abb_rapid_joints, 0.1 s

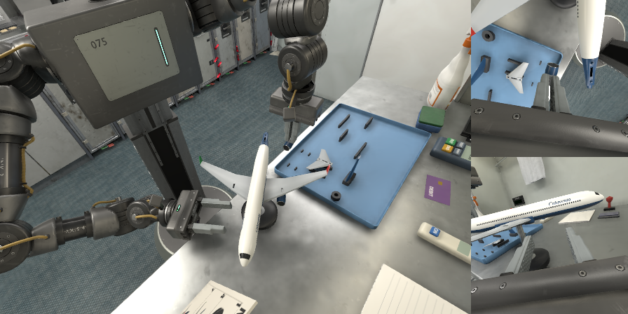R joints 48 32 -107 109 54 -15 -141, 523 -23 81, 73 68 10, 68 -73 0, 53. L joints 115 33 -117 114 -69 17 -79, 477 231 146, -4 -3 -100, -93 -36 5, 5. Torso joints 804. Base. Camera 807 -120 574, -61 33 -72, 57 81 -11
T_ROB_R: MoveAbsJ [48.3,31.7,-107.1,109.5,53.6,-14.7,-140.5], vmax, fine, tool0;
T_ROB_R: g_MoveTo 52.7;
T_ROB_L: MoveAbsJ [115.2,32.6,-116.8,114.5,-68.6,16.8,-79.4], vmax, fine, tool0;
T_ROB_L: g_MoveTo 4.8;
Set_torso [804.0];
Set_base [0.0,0.0,0.0];

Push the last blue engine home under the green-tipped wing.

T_ROB_R: MoveAbsJ [48.3,31.8,-107.1,109.5,53.5,-14.7,-140.4], vmax, fine, tool0;
T_ROB_L: MoveAbsJ [116.9,24.3,-112.7,110.0,-70.7,21.6,-69.9], vmax, fine, tool0;
T_ROB_L: g_MoveTo 0.0;
